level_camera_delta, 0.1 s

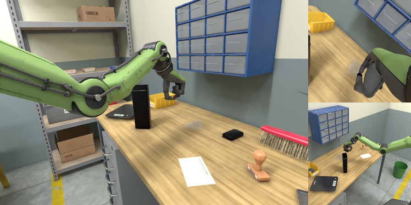R 66 205 708, -2 100 0, 75 1 67, 3, tips 18 33 106, 18 58 108, 7 45 64, -10 42 57. Camera 352, -2 28 96, 100 7 0

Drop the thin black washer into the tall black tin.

R463465524500487500497t500504498i501495498m500500500r500499501
